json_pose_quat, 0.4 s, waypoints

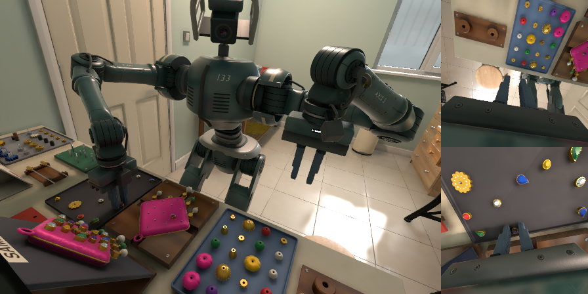R 477 -41 20, 1 0 -100, -100 -5 -1, 18. L 333 384 210, -1 -1 -100, 7 -100 1, 20. Base. Camera 740 411 451, -78 -43 -46, -51 86 7
{"right": {"position": [0.477, -0.041, 0.020], "rotation": [0.002, -0.725, 0.689, -0.002], "gripper": 0.018}, "left": {"position": [0.333, 0.384, 0.210], "rotation": [0.005, 0.999, 0.033, -0.003], "gripper": 0.020}, "base": [0.000, 0.000, 0.000]}

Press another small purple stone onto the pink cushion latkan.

{"right": {"position": [0.477, -0.041, 0.018], "gripper": 0.000}, "left": {"position": [0.333, 0.385, 0.210]}}
